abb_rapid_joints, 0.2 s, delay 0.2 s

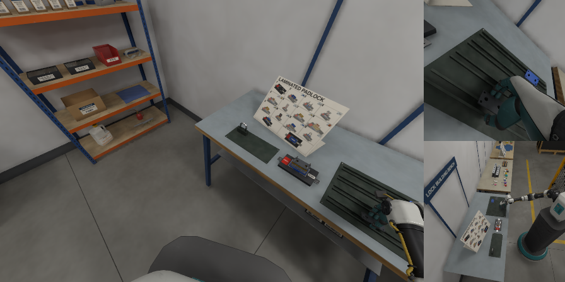R joints 8 43 80 32 -66 25, 429 -547 20, -16 10 -98, 85 -49 -19, 44, tips 15 17 125, 24 76 125, 7 76 125, -10 40 66, -21 39 60. Torso joints 441. Base. Camera 68 15 691, 66 18 -73, 26 -96 0
MoveAbsJ [7.9,42.8,79.6,31.5,-66.0,25.2], vmax, fine, tool0;
g_MoveTo 44.0;
Set_thumb [15.0,17.1,124.7];
Set_index [23.7,76.2,125.3];
Set_middle [6.6,76.1,125.3];
Set_ring [-9.9,40.3,66.1];
Set_little [-21.4,39.0,59.7];
Set_torso [441.3];
Set_base [0.0,0.0,0.0];

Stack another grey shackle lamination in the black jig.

MoveAbsJ [8.1,42.6,79.2,31.5,-66.0,25.0], vmax, fine, tool0;
g_MoveTo 18.7;
Set_thumb [15.1,31.0,124.7];
Set_index [23.7,68.1,125.4];
Set_middle [6.1,76.0,125.8];
Set_little [-21.4,39.2,59.8];
